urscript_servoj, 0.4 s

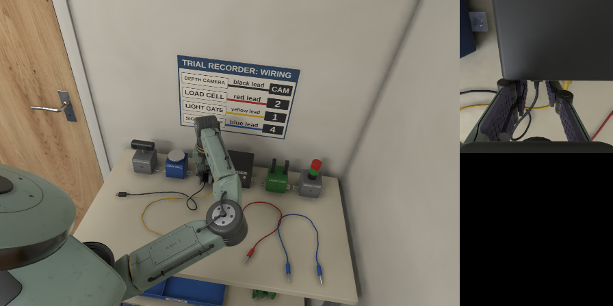R joints 41 108 -86 90 108 -94 24, 763 57 55, 0 0 -100, 44 -90 0, 25. Torso joints 572. Base. Camera 77 -431 933, 65 37 -66, 54 -84 7
servoj([0.7123, 1.8809, -1.4929, 1.5650, 1.8791, -1.6451, 0.4255])
rq_move(203)
set_torso([0.572])
set_base([0.000, 0.000, 0.0000])

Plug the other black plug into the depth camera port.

servoj([0.7082, 1.9047, -1.4642, 1.5697, 1.9047, -1.6703, 0.4236])
rq_move(200)
